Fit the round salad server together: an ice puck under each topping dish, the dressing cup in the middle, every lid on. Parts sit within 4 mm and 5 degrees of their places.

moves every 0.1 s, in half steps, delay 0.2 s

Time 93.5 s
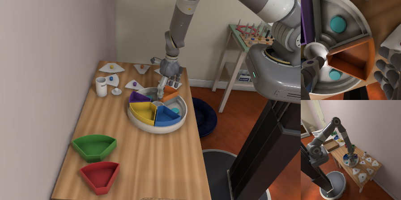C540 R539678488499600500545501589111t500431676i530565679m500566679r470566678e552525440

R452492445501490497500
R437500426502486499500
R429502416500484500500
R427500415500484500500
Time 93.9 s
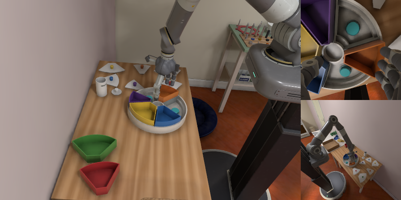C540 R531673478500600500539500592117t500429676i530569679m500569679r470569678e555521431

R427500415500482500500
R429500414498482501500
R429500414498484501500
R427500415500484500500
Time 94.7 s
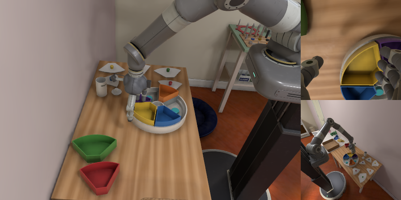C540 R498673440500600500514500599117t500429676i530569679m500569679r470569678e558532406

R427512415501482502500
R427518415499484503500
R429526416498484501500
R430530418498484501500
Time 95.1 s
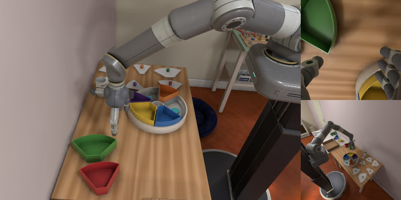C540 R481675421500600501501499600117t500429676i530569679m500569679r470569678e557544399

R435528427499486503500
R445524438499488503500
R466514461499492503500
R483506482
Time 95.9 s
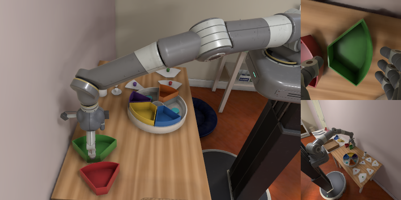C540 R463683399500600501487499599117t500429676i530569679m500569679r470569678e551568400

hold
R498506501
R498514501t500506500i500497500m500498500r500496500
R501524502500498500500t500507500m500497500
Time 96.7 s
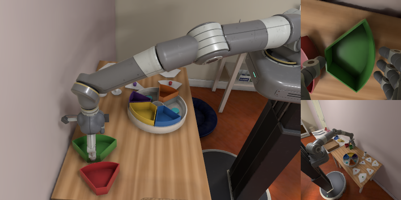C540 R463688399500600500486500599109t500434676i530566679m500567679r470565678e550572402

R500510500t500497500i500496500m500496500r500495500
Ri500496500r500495500
Ri500496500m500496500r500500499
R500500500i500496500m500502500r500501500
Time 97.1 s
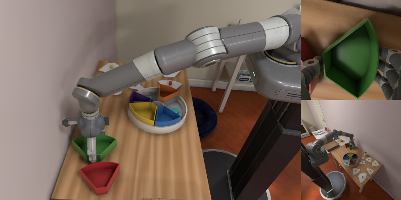C540 R463691399500600500486500599109t500431676i530561678m500564678r470560678e550575403

Ri500496500
Ri500496500
Rt500504500i500501500m500500499r500499500
Rt500508500i500499500m500498500r500497500
Rt500511501i500497500m500496500r500495500
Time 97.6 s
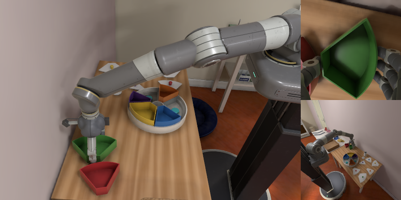C540 R463692399500600500486500599111t500430676i530557678m500564679r470560678e550575402

Rt500511501i500494500m500496501r500495501
Rm500496500r500495500
Rt500510500i500491500m500495500r500494500
hold
R500490500i500492500m500496500
R503476501498502501500
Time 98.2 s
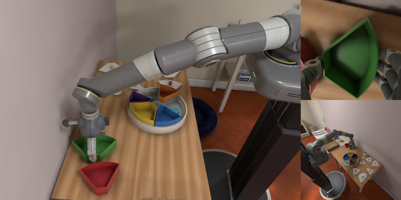C540 R463692399500600500486500599104t500434676i530558678m500562678r470558678e550575402

R511448509500506500500
R524422519500514500500e519422470
R543420534500524500500e531404466
R562432546500534500500
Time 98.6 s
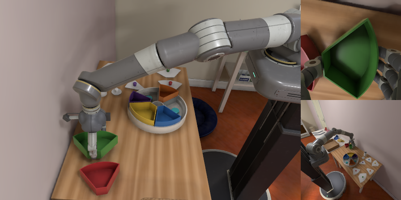C540 R465684400500600500490500599104t500434676i530558678m500562678r470558678e551569401

R574452557501542497500
R588474567501548497500
R597490575501552497500
R598496577501554497500
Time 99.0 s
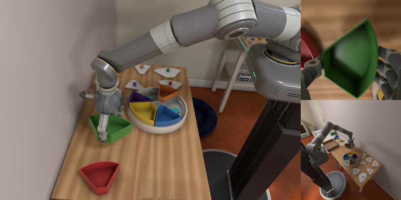C540 R477671410499600499513501599104t500434676i530558678m500562678r470558678e558548394

R598498577501554497500
R598500577501554497500e521466495
R597500575501554497500e516474497
R597500575501554497500e510476505
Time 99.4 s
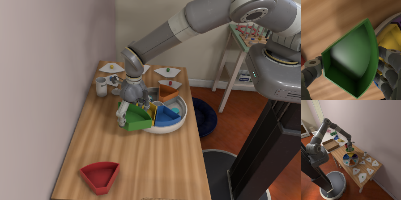C540 R498670426499600499552501585104t500434676i530558678m500562678r470558678e564535393

R598498577501552497500e506476511
R598498577501552497500e501480516
R597500575500554500500e496484520
R597500575500554500500
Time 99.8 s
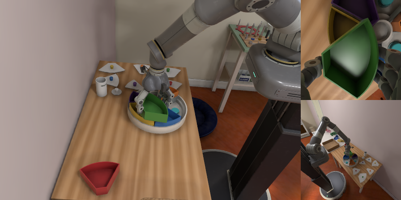C540 R520670443500600500582501557104t500434676i530558678m500562678r470558678e567529394

R592500572501550497500
R584500566501546497500
R565500550499536498500
R537498528499520498500
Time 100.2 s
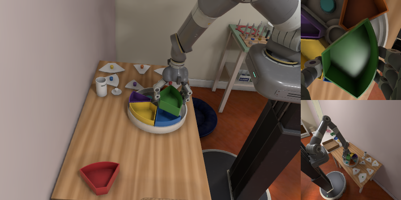C540 R544670462499600500599501514104t500434676i530558678m500562678r470558678e565525400

R515498512501508497500
R505500502
hold
hold
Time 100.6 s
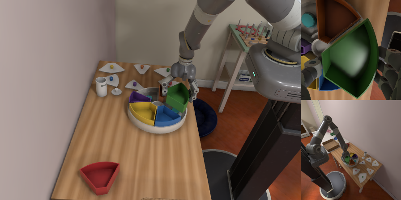C540 R551670467500600500600500500104t500434676i530558678m500562678r470558678e562525405

hold
R500508500
R500518500498500501500
R499528503
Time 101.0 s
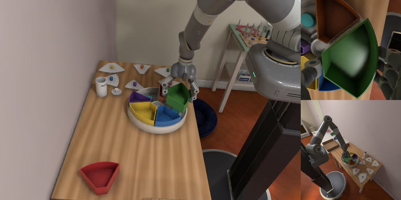C540 R551670467500600500600500500104t500434676i530558678m500562678r470558678e562525404

R499536503
R500536500
R500530500
R502526499
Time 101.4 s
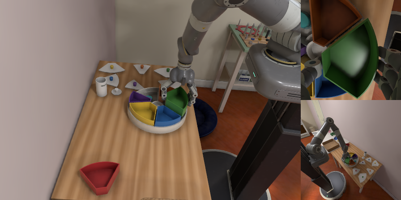C540 R551677467500600499600500500104t500434676i530558678m500562678r470558678e558531406

R500522500
R500518500
R500516500
R500510500
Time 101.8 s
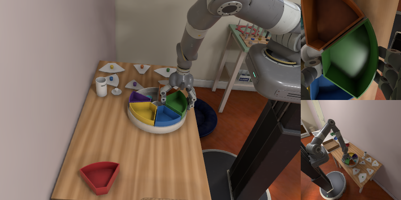C540 R551683467500600499600500500104t500434676i530558678m500562678r470558678e555537406

R500506500
hold
hold
hold
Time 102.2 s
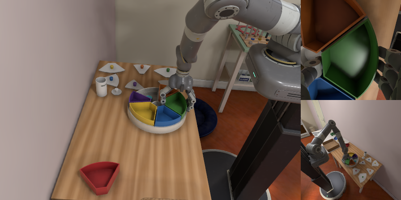C540 R551685467500600499600500500104t500434676i530558678m500562678r470558678e554539406

Rt500505500i500496500m500498500r500497500
Rt500499500i500500501m500500501r500500501
Rt500499500i500502500m500502500r500502500
Rt500498500i500503500m500503500r500503500
Rt500497500i500504500m500504500r500504500
Rt500496500i500506500m500504500r500506500
Rt500499500m500502500
hold
Rt500501500
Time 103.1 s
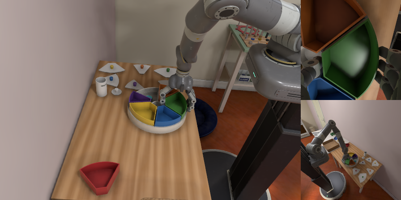C540 R551685467500600499600500500113t500430676i530564679m500566679r470564678e554539406

Rt500501500
Rr500501500
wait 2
R500490500
R500476500
R502454499e521462493
R499442498501498502500t500497501i500504500m500503500r500503500
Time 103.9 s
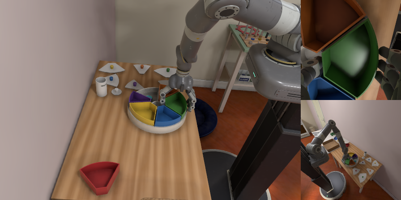C540 R551685467500600499600500500111t500431676i530566679m500566679r470566678e555538406

R489454487500492500500
R478476472500486500500t500498500
R455492443500472500500
R441498419500458500500
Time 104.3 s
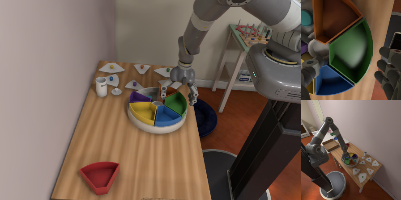C540 R551674466499600499600501503116t500429676i530568679m500568679r470568678e560529404

R432500407502452499500
R427500402500452500500
R427500402500450500500
R427500402500450500500e524514460
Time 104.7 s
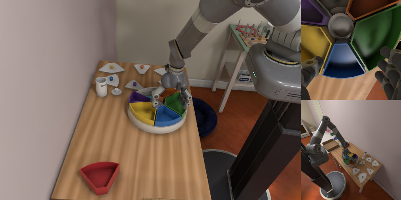C540 R538673450500600500595500531117t500429676i530569679m500569679r470568678e567527395

R426500401499450503500e519520464
R426500401499450503500e512520473
R427500402500450500500
R427502402500450500500
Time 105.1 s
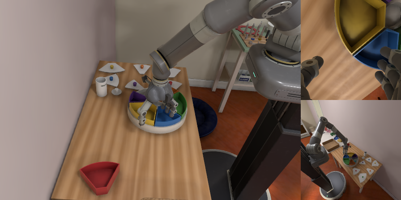C540 R522673428500600500576500565117t500429676i530569679m500569679r470568678e572530386

R427502402498450501500
R427504402499450503500
R427512402499450503500
R427520402498450501500
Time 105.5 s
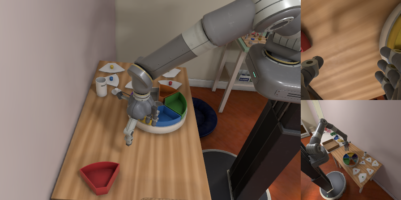C540 R505673406501600500545499589117t500429676i530569679m500569679r470568678e573536382

R428526406498452501500
R431530409499454503500
R437526416499458503500
R443522424496462501500
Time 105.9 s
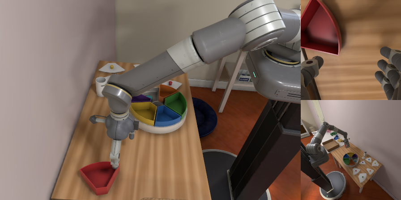C540 R489677384501600501507499600117t500429676i530569679m500569679r470568678e568549381

R457516447496472501500
R476510472498484501500
R490502489
hold
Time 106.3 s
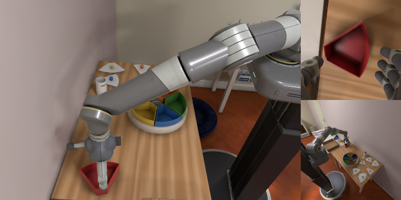C540 R478682368501600501480500598117t500429676i530569679m500569679r470568678e561566385

hold
hold
hold
R500506500
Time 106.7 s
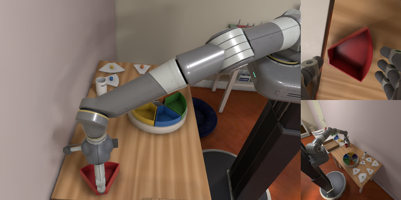C540 R476683366501600500476500597117t500429676i530569679m500569679r470568678e560568386

R501514502499500503500t500506500i500497500m500497500r500497500
R499524503t500507500r500496500
R500528500i500496500m500496500
R500528500t500502500i500496500m500496500r500496500
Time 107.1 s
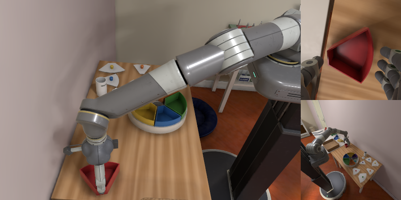C540 R475684366500600500476500597115t500430676i530569679m500569679r470568678e560568385

R501524502t500496500r500496499
R501518502i500496500m500496500r500496500
R501512502i500496500m500496500r500495500
Ri500496500m500496500r500495500
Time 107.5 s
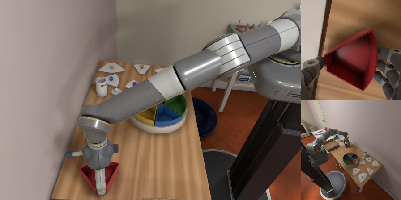C540 R475690366499600500476500597107t500433676i530564678m500564678r470563678e560573386

Ri500496500m500496500r500495500
Ri500496500m500496500r500495500
Ri500496500m500496500r500495500
Ri500496500m500501500r500495500
